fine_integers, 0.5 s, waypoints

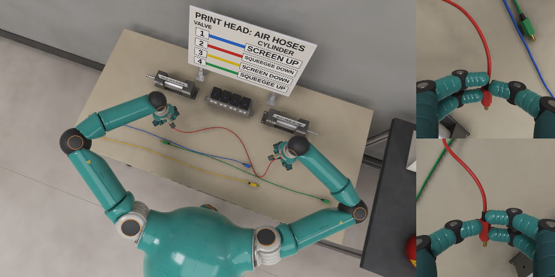R 430 -281 79, 0 1 -100, 85 52 1, 4, tips 0 -12 130, 12 8 131, -12 10 131. L 511 228 78, 3 -1 -100, -67 74 -3, 2, tips 0 12 131, 12 -5 130, -12 -10 132. Base. Camera 171 -22 1238, 24 5 -97, 18 -98 -1
43003,-28127,7888,-15388,-27368,-148,399,0,-1230,12993,1151,775,13084,-1152,984,13108,51109,22805,7758,-11213,29049,-382,234,0,1206,13088,1152,-479,12999,-1151,-996,13191,0,0,0

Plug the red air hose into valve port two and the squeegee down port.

47391,-16001,8034,-9459,-29937,-454,0,0,543,11749,1152,-627,12159,-1151,-625,12174,53147,21120,8264,-3496,30734,-663,0,0,-294,11988,1151,421,12399,-1152,369,12453,-5,8,0
